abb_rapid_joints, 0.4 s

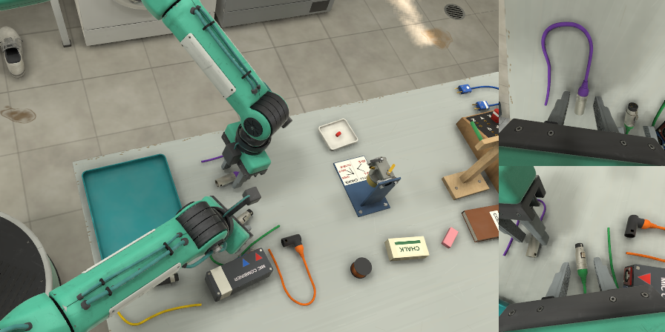R joints 78 -12 -93 45 87 -46 -7, 720 258 32, 26 52 -82, 89 -45 -1, 40. L joints 98 42 -123 70 116 -71 66, 675 365 25, -14 -13 -98, 72 -69 -1, 40. Torso joints 625. Camera 724 -162 988, -2 50 -86, 94 30 15
T_ROB_R: MoveAbsJ [78.1,-11.5,-93.3,45.4,86.6,-45.8,-7.1], vmax, fine, tool0;
T_ROB_R: g_MoveTo 40.2;
T_ROB_L: MoveAbsJ [98.1,42.0,-123.2,70.2,116.4,-70.8,65.8], vmax, fine, tool0;
T_ROB_L: g_MoveTo 40.5;
Set_torso [625.0];

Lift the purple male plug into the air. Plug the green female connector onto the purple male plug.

T_ROB_R: MoveAbsJ [76.3,-13.3,-92.7,41.6,86.5,-45.0,-9.7], vmax, fine, tool0;
T_ROB_L: MoveAbsJ [96.7,41.7,-123.0,69.8,115.9,-69.7,65.6], vmax, fine, tool0;
